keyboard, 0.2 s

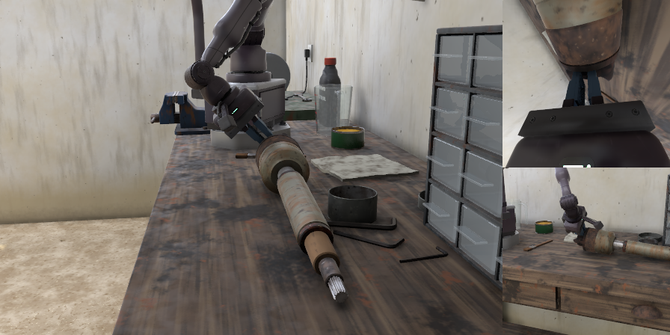R 22 194 1014, 70 71 11, -71 70 0, 9. Camera 1169, -1 25 97, 100 2 0

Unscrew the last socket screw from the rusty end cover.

> d3 r2 k1 q2 j20 x9
